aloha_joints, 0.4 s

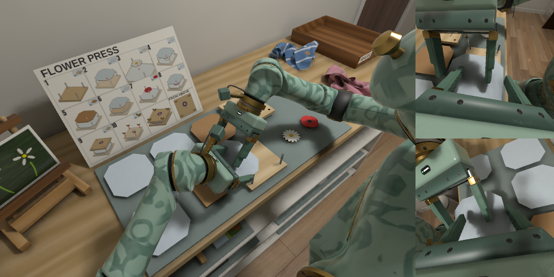R joints 74 21 -51 109 -129 100 -40, 481 35 103, -5 66 -75, 99 -6 -12, 90. L joints 63 44 -47 129 -115 76 -49, 437 39 98, 4 -80 -60, -99 5 -14, 90. Torso joints 184. Base. Camera 173 319 595, 55 -41 -73, -63 -78 -3
[1.092, 0.763, -0.822, 2.245, -2.000, 1.324, -0.859, 0.82, 1.297, 0.361, -0.894, 1.895, -2.249, 1.745, -0.705, 0.82, 0.184, 0.000, 0.000, 0.000]

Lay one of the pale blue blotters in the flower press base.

[1.182, 0.519, -0.967, 2.194, -2.230, 1.338, -0.661, 0.81, 1.233, 0.589, -0.802, 2.012, -2.115, 1.767, -0.808, 0.81, 0.184, 0.000, 0.000, 0.001]
